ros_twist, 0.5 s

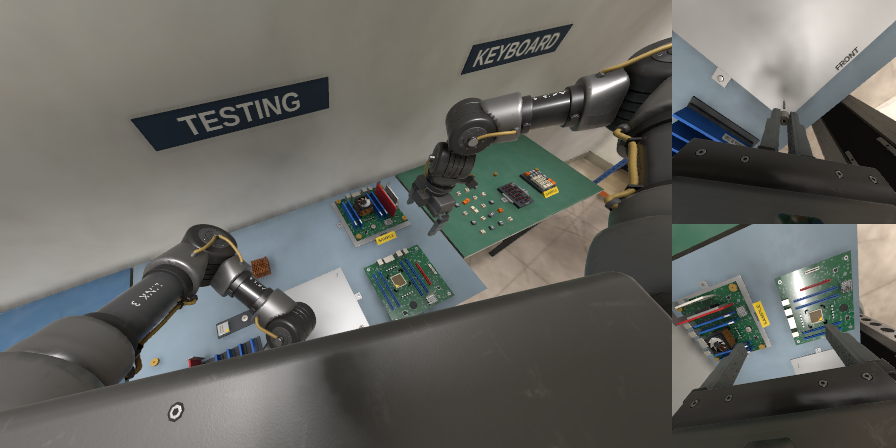R 441 -339 272, 0 0 -100, -99 -13 0, 110. L 163 93 60, 0 0 -100, -74 -68 0, 12. Base. Camera 119 -15 813, 53 -11 -84, -20 -98 0

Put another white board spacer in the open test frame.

right_twist: {linear: {x: 0.000, y: 0.000, z: 0.000}, angular: {x: 0.00, y: 0.00, z: 0.00}}
right_gripper: {position: 0.110}
left_twist: {linear: {x: 0.009, y: -0.006, z: -0.008}, angular: {x: 0.00, y: 0.00, z: 0.00}}
left_gripper: {position: 0.000}
cmd_vel: {linear: {x: 0.000, y: 0.000}, angular: {z: 0.000}}
